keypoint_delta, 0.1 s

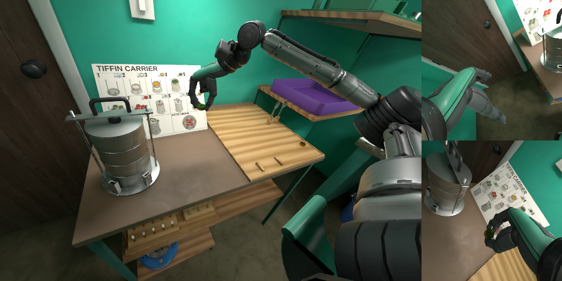R -4 212 437, 1 100 -1, -87 1 49, 19, tips 15 30 124, 23 64 126, 6 63 125, -10 42 56, -22 41 51. L -411 157 75, 0 100 0, 57 0 -82, 96, tips 15 12 123, 21 -106 124, 4 -106 125, -13 -107 122, -28 -104 102. Base. Head -35 29. Camera 438, 7 62 78, 99 -12 0

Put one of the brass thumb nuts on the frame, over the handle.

R459477482486500508511499490t501514496i499492498m500495498r500500500l501499501 L500499500500501501500501501 B500500500 E501500
